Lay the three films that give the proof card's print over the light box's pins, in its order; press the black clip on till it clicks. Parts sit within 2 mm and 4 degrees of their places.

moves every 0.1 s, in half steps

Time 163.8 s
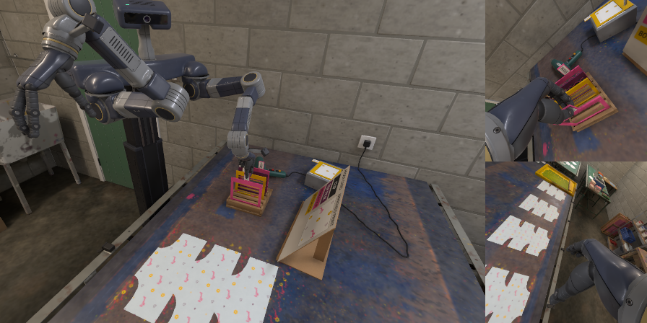C531 R408553368515599497448505414096t515488623i521606624m504606625r487607622l472604602e448559427 L513650469498600497464496407001t515463625i524446626m506446626r490460566l478461560e514563511

Lt504463482i495518492m499513491r500500497l501500497
L499496501t506455472i494524487m498520487
L499474501t506457473m498519488r500500497
L501450504497498500500t505456473i490522489r500500497l501500497
L512436511494494502500i493524488
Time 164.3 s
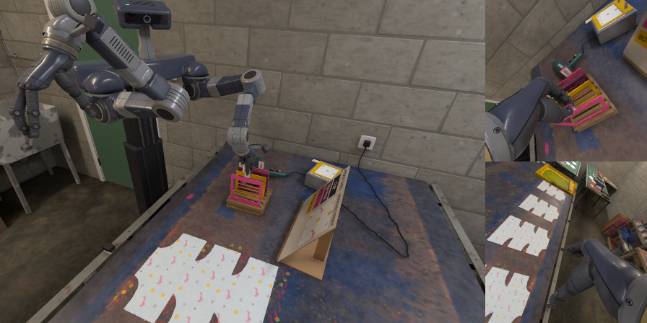C531 R408553368515599497448505414096t515488623i521606624m504606625r487607622l472604602e448559427 L514644469498600496465496406000t515459625i524447626m506447624r490460562l479461556e514560513

L524432518488490505500i493524488r500500497
L541444528480484507500r500500497l500500498
L552462534475480508500
L556476536473478508500
L554482537471476507500r500499498l500499498e516506587
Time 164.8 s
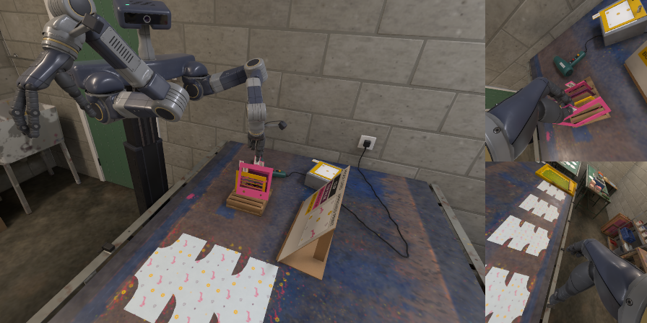C531 R408553368515599497448505414096t515488623i521606624m504606625r487607622l472604602e448559427 L525631475495597476481476405000t515459625i525448626m506447624r490460558l479461553e518552533

L552484537473476505500e517530592
L552486537473476503500e516552587
L551488540473476503500r499499499l500499499e508550587
L551492543472476501500
L550494547472476498500
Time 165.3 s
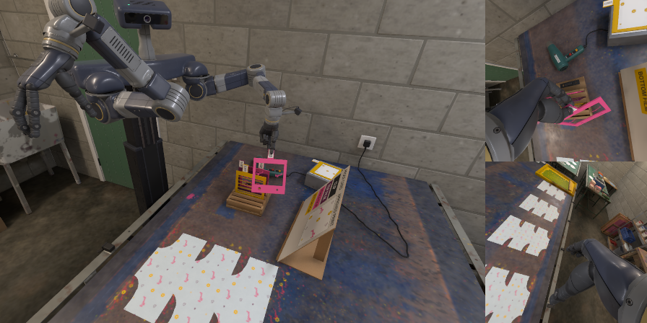C531 R408553368515599497448505414096t515488623i521606624m504606625r487607622l472604602e448559427 L541627485500587451504451413000t515459625i525448626m506447624r490459556l478459551e520561559

L549496553472476498500t507457473r500498499l500499500
L549500558473476497500e480540580
L549504564475476496500
L548510572473476494500
L548512575473474494500
